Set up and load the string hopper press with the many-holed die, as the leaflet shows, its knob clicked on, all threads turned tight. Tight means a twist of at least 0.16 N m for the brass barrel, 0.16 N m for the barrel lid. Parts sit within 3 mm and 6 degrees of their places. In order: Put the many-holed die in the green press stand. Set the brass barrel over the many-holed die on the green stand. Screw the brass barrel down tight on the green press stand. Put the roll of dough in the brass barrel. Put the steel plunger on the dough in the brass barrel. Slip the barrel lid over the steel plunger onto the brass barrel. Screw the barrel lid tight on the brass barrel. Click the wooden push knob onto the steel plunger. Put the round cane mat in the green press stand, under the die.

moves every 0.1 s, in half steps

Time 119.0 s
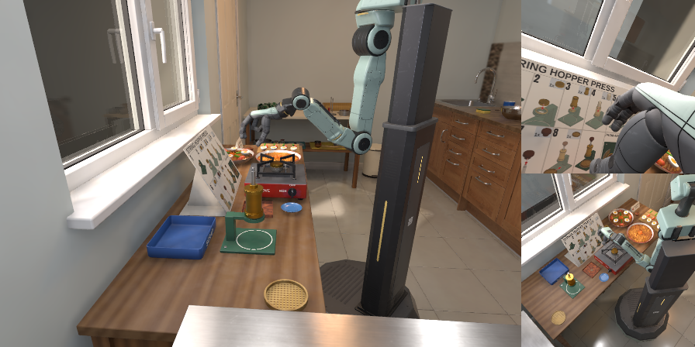C521 R488580571460592497421468551058t519518649i531594650m508594650r486548580e605587581

R494516602506514505500
R494516602508514503500
R493518603506514502500
R493516603507514501500
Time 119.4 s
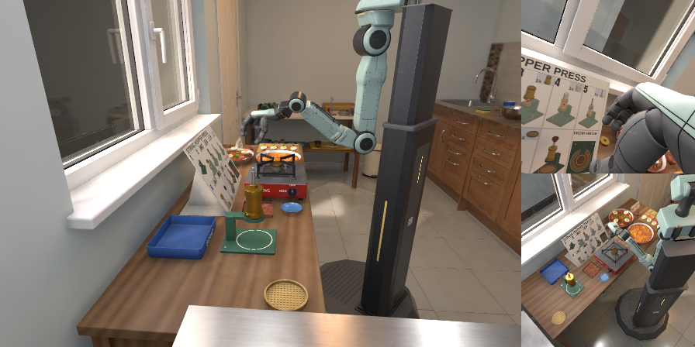C521 R487584595458591504427464558058t519518649i531595650m508594650r486548580e610587582

R493516603507514501500
R491516605507514498500
R490516604505514497500
R490516604505514497500
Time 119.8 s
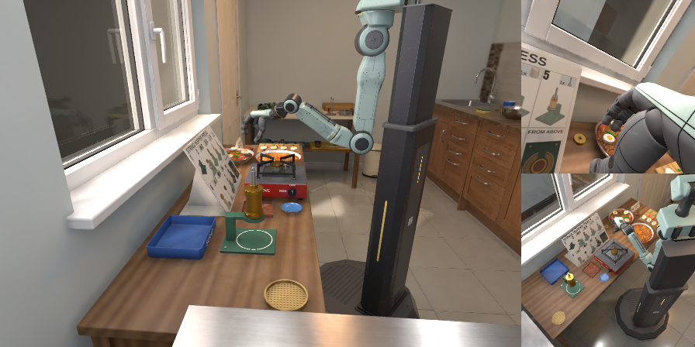C521 R486588618461591512432463563058t519518649i531595650m508594650r486548580e607587582

R490516604504514495500
R490514604502514494500
R490514604502514494500
R490514607502514491500
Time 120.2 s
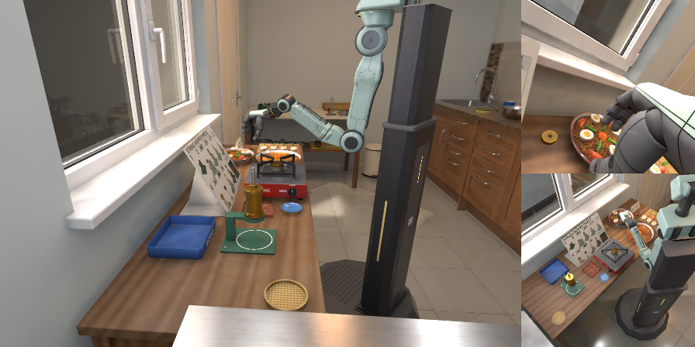C521 R485591642466593517437465570058t519517649i531594650m508594650r486548580e599587586

R490514607500512490500
R489514605499512492500
R489516605499514492500
R489516605497514490500
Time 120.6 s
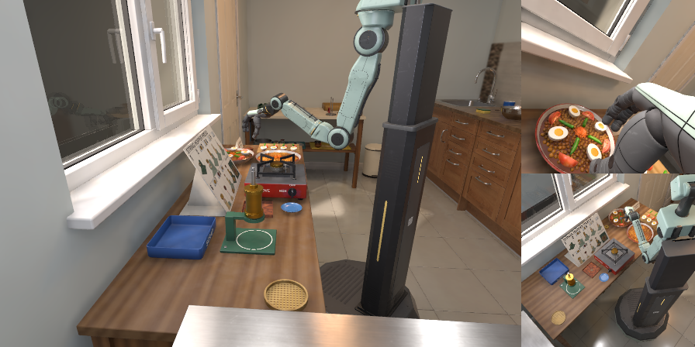C521 R484595665474595518442470576058t519518649i531595650m508594650r486548580e587584595

R489516605496512489500
R489518605495512491500
R489522605495512491500
R490524604493512489500
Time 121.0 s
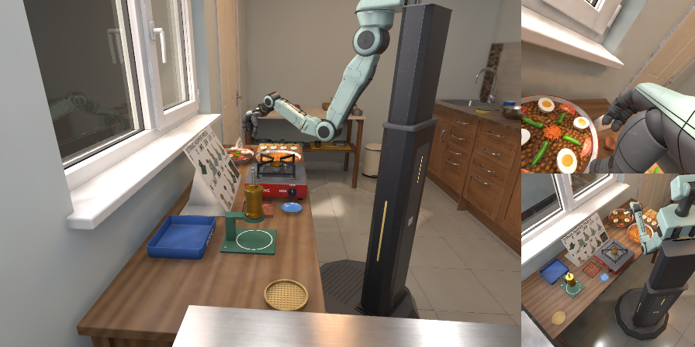C521 R482600689483597515447478582058t519517649i531595650m508594650r486548580e576579608

R490524604493512489500
R489528601492512491500
R490532591493512492500
R490534581493510492500
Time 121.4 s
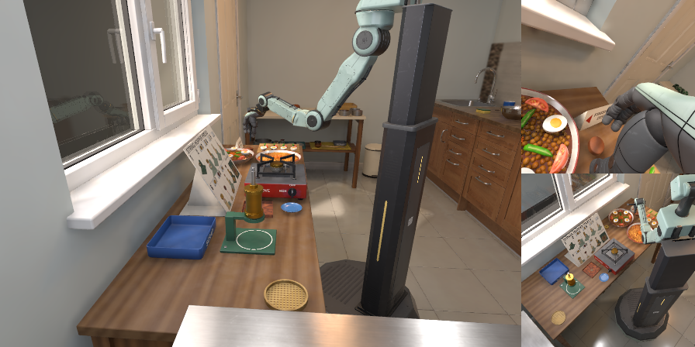C521 R482607711491599509454488588058t519518649i531595650m508594650r486548580e566569622

R490538568493508492500
R492542555495508493500
R494544543497508495500
R494544531498506496500
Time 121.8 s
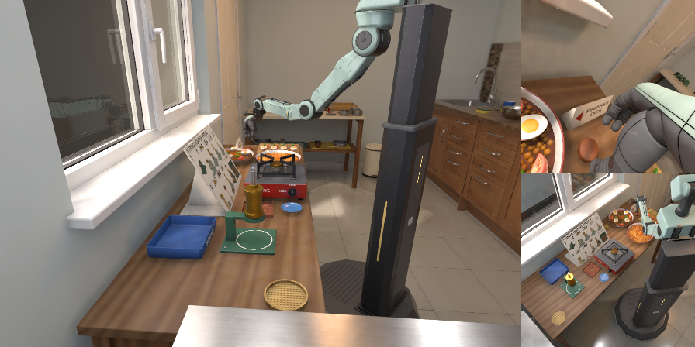C521 R481616724497600504459495591058t519518649i531595650m508594650r486548580e559559633

R493546515498504496500
R496534502
R497512498
hold
